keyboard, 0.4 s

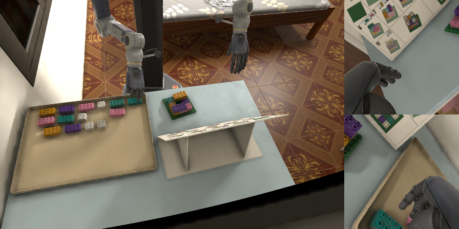R -135 771 611, -20 98 -5, 24 0 -97, 23, tips 15 20 125, 15 73 125, 7 44 74, -10 41 66, -21 39 60. L 310 703 768, 0 100 0, -3 0 100, 96, tips 15 12 123, 21 -106 124, 4 -106 125, -12 -107 122, -28 -104 102. Base. Camera 836, 3 84 55, 100 -4 0

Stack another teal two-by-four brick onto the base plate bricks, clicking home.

R> a2 f9 w1 x1
